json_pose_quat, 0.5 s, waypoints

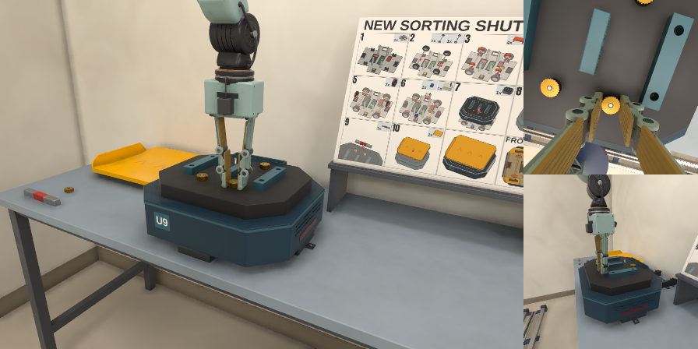R 778 -52 188, 0 0 -100, 14 -99 0, 30. Base. Camera 52 -495 510, 84 42 -34, 46 -89 3
{"arm": {"position": [0.778, -0.052, 0.188], "rotation": [0.001, -0.997, -0.072, 0.001], "gripper": 0.030}, "base": [0.000, 0.000, 0.000]}

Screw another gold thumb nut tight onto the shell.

{"arm": {"position": [0.778, -0.052, 0.189], "rotation": [0.001, -0.982, -0.190, 0.001], "gripper": 0.036}}
